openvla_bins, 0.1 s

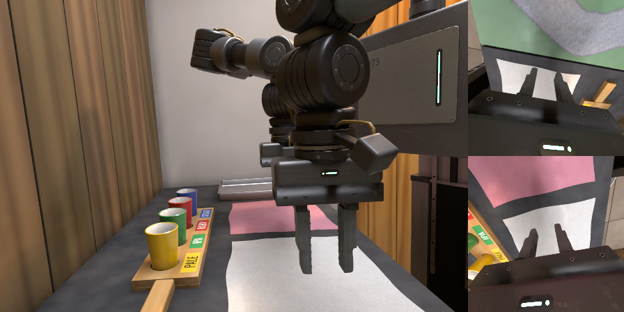R 116 90 586, 6 99 12, 100 -6 -3, 35. L 106 120 320, 6 99 12, -100 6 5, 35. Base. Camera 266, -7 -99 -12

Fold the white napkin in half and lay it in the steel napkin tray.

129 141 130 128 128 128 80 129 139 139 128 128 128 81 128 128 128
